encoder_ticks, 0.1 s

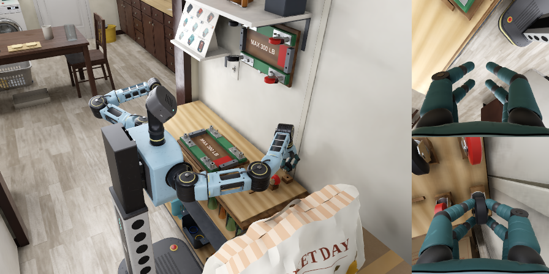R joints 93 28 -84 63 -100 88 -136, 642 -199 125, 24 -4 -97, 96 -16 24, 13, tips 19 -15 130, 19 14 130, -19 15 130, -19 -14 130. L joints 79 127 -60 133 -71 100 -129, 232 449 164, 0 0 -100, -75 -66 0, 19, tips 18 17 131, 19 -18 131, -19 -18 131, -19 17 131. Torso joints 593. Base. Camera -330 -1045 1129, 42 71 -57, 86 -51 1
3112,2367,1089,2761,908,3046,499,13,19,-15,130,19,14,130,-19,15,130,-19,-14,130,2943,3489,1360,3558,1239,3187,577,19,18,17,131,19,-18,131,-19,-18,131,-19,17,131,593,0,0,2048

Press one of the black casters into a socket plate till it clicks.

3139,2361,1086,2879,901,3158,940,0,18,20,106,19,-33,88,-19,-33,86,-19,33,85,2943,3489,1360,3558,1239,3187,576,18,18,17,131,19,-18,131,-19,-18,131,-19,17,131,593,0,0,2048
